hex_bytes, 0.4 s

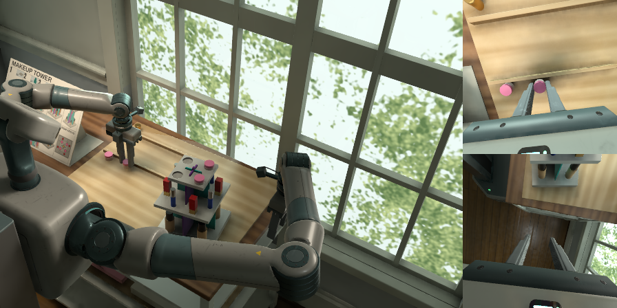R 188 1164 1062, -9 100 5, 50 0 86, 51. L -335 1332 1530, 0 100 0, 87 0 -50, 31. Base. Camera 1372, 3 64 77, 100 -5 0

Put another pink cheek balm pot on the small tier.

8008008008008008009927F680F41580A8008C2CE8800800800
